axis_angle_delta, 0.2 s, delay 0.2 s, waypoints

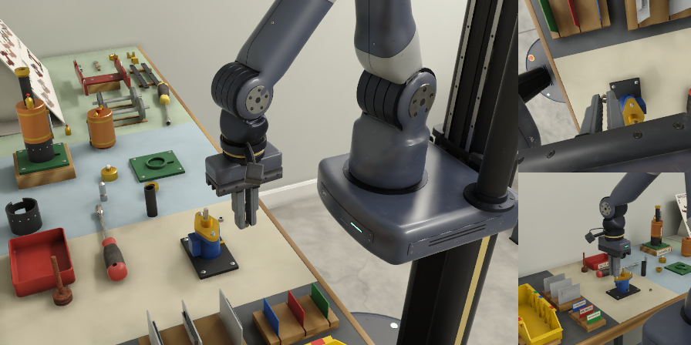R 388 76 981, -1 0 -100, 100 8 -1, 9. Base. Camera 667 758 1519, -35 -78 -52, -91 40 0

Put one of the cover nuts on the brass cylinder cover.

position: 2.8 -3.4 0.0; rotation: 0.01 0.00 1.00 46.1; gripper: 0.0
base: 0.0 0.0 0.0
